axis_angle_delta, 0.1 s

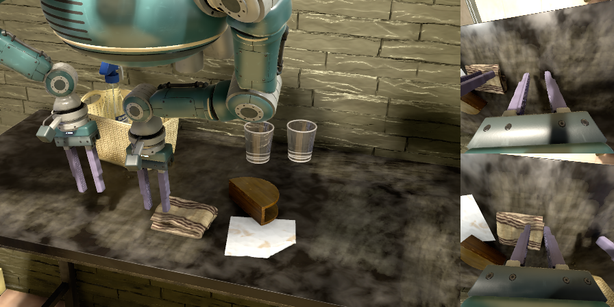R 82 84 56, 11 1 -99, -42 91 -3, 28. L 20 216 73, 7 -16 -98, -42 89 -17, 32. Camera -572 -690 682, 67 59 -45, 67 -74 1

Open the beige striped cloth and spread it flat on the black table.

left position: 0.0 0.0 0.0; rotation: 0.54 -0.26 -0.80 0.3
